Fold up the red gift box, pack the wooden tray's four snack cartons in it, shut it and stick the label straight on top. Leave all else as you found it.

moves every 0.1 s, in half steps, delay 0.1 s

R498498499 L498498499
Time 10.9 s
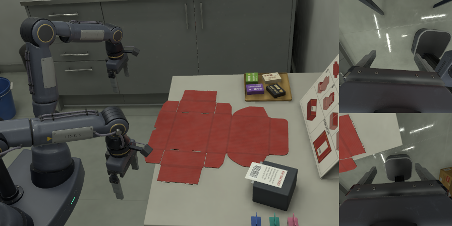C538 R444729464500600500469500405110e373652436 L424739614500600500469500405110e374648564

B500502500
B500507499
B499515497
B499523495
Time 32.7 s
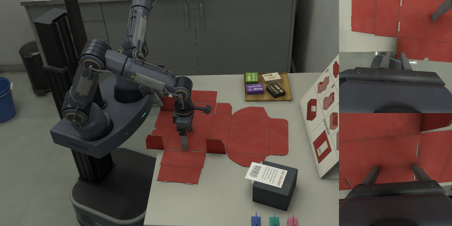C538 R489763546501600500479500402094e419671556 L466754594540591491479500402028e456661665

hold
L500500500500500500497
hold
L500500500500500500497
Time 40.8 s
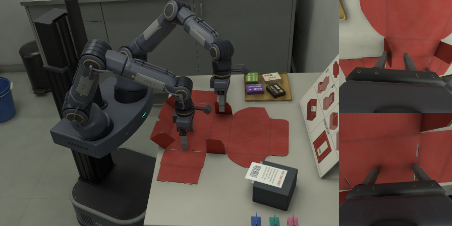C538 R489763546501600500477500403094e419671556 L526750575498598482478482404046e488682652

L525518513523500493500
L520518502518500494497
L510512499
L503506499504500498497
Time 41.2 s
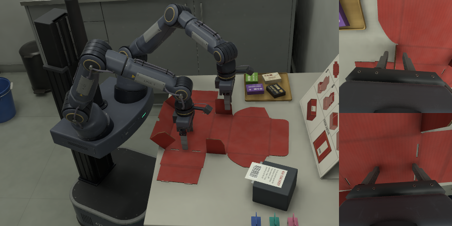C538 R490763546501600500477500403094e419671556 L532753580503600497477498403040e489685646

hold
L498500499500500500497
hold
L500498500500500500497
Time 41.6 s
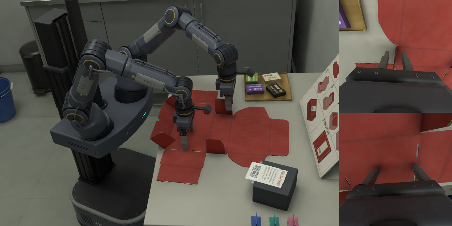C538 R490763546501600500477500403094e419671556 L533754580504600499477500403034e489686645

hold
L497498501500500500497
L497500501
L498500499500500500497
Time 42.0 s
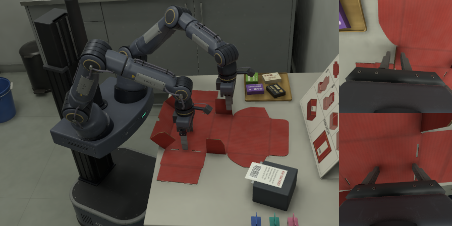C538 R490763546501600500477500403094e419671556 L533754580504600499477500403028e489686645

L500500500
L500500500500500500497
hold
L498498499500500500497
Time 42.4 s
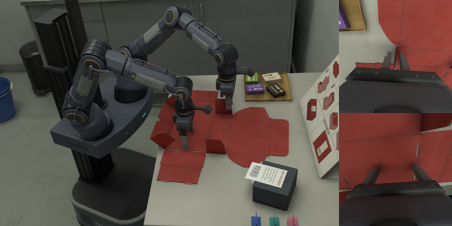C538 R490763546501600500477500403094e419671556 L533754580504600499477500403022e489686645

hold
L498498499500500500497
L499500502
L499500502500500500497
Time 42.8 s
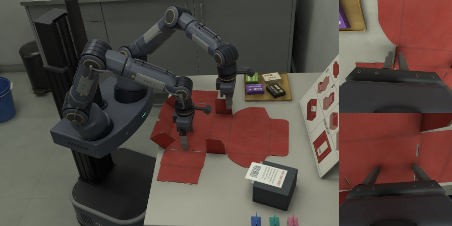C538 R490763546501600500477500403094e419671556 L533754579503600499477500403016e489686645

hold
L500500500500500500497
hold
L498500499500500500497
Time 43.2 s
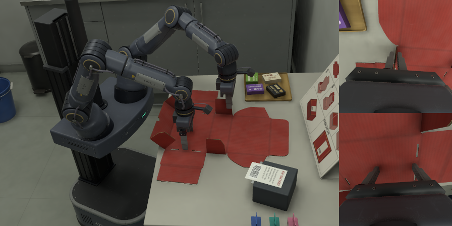C538 R490763546501600500477500403094e419671556 L533754580503600499477500403010e489686645

L498498499
L498498499500500500497
hold
L495492504500498496500
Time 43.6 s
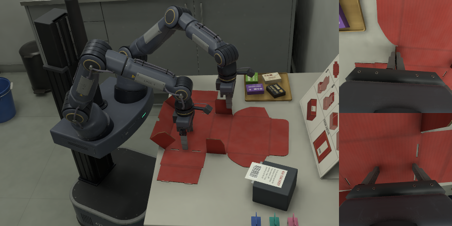C538 R490763546501600500478500403094e419671556 L532754579503600499477499403002e489686645

L484478507497498489500
L472466509497500482500
L459460510496500479507
L447462510495502481500
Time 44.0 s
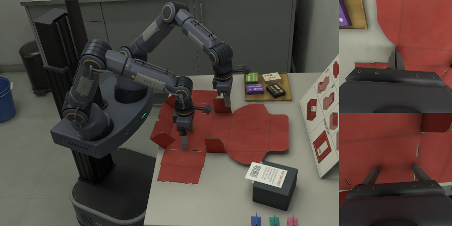C538 R489763546500600500479500402094e419671556 L530752580512599497478499402002e485681649

L436468510495502481500
L427478510495502481500e454458538
L422490509496504479507
L428506511496504476500
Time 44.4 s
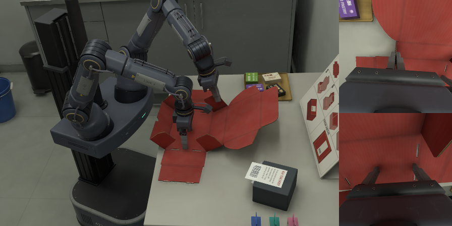C538 R489763546500600500481500402094e419671556 L520747583529596494479500402003e475671656

L431524510494504475500
L437538508494502480500
L448546506497502486500
L463542503500502493500
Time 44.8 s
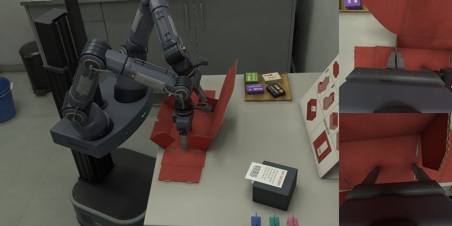C538 R489763546500600500481500402094e420671556 L508749586546588489479499402003e466665660

L481528500
L492514498
R499528495
hold
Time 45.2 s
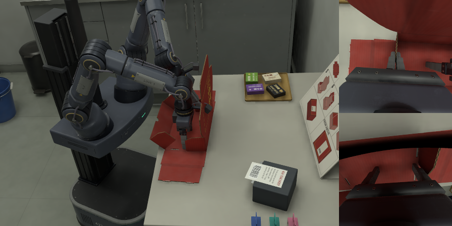C538 R489763546500600500481500402094e419671556 L504754586550586489479500402003e464664659

R499524495500504500492 L498506496501502503490
R496500495499504497500 L498508496
R492468498498502492481
R490428501498502485500 L499510497
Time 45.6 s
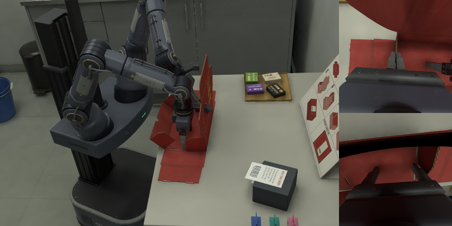C538 R489763546501600500480500402095e419671556 L504754586549586489478500402003e464664659

R488402504495500481470
R484414492495498478500 L499512502
R483444474496498476488
R479472450496500472500 L499514502
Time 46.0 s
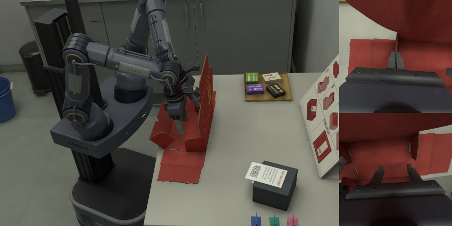C538 R486746545515599497481500402058e406664557 L504754586549586489478500402002e464664659

R475494433495500466493
R470516442492500463500
R467530462492500463495
R465546484492500463500
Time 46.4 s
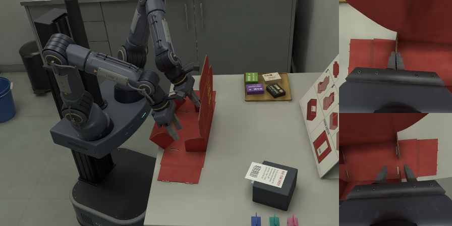C538 R481746533538592493481500402042e390662555 L504754586549586489478500402002e464664659

R464554497494500464500
R474548505494500471500
R485534505495502478500
R509520501
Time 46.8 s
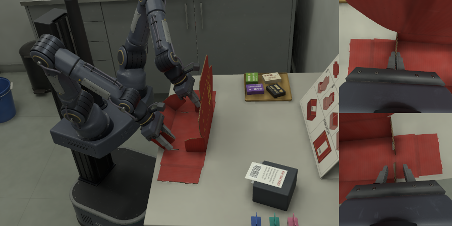C538 R475756532558581489481500402042e381662555 L504754586549586489478500402002e464664659

R528508496499500497497
R545500492500498500497
R550496490
R554500493
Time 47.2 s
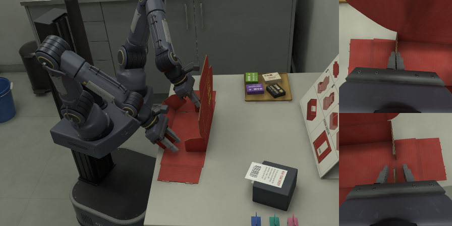C538 R481758531560579488481500402039e386662553 L504754586549586489478500402002e464664659

R554506495 L499512502
R551514496 L500506504501502503500
R549518497 L499498506501502505500
R532514498 L499494506
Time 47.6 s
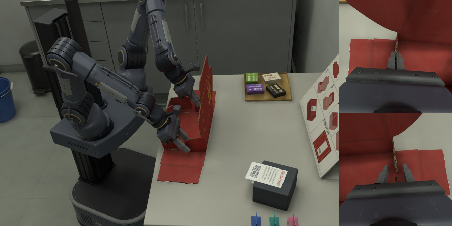C538 R492759530560579489481500402039e395664551 L504754586549587488477500403002e464664659

hold
hold
R497504501499502497461
R499504502
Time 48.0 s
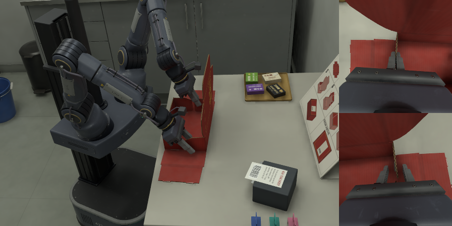C538 R495760530560579489481500402039e399665551 L503754587546588489477500403002e464664660

R498504503500500500500
R498504503
hold
hold
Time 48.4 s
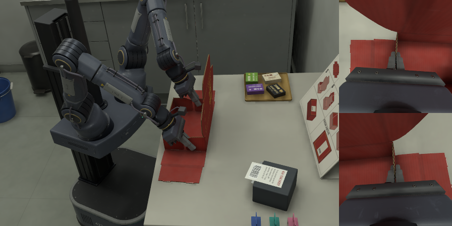C538 R495759530560579488481500402003e399665551 L503754587546588489477500403002e464664660

hold
hold
L499500502499500497528
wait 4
L500498500
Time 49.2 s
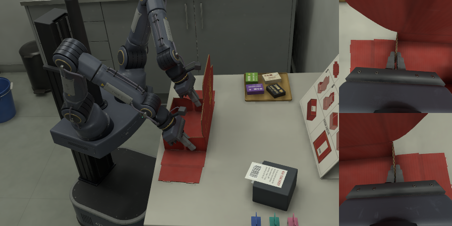C538 R495760530560579488481500402002e399665551 L503754587546588489477500403013e464664660

hold
hold
L499492502501498505500
L495480504502498515500
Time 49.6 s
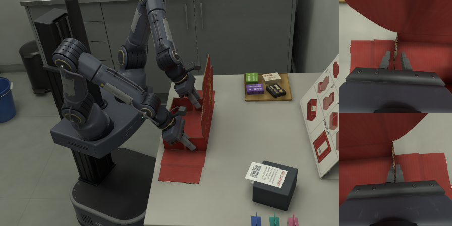C538 R495760530560579488481500402002e399665551 L504754586547588489477500403030e464664660

L491464504504498524500
L486452503506496532500
L486448508508496537500
L490454517508496537500
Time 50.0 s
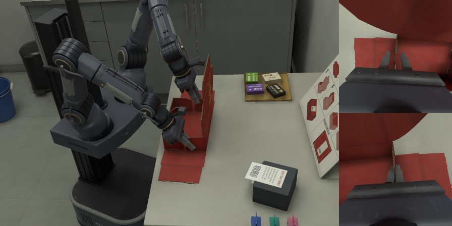C538 R495760530560579488481500402002e399665551 L502747587533594492479499402030e466665663

L492466537504498533500
L499488564502498524500
L504504591499500518500
L509514606498500515500
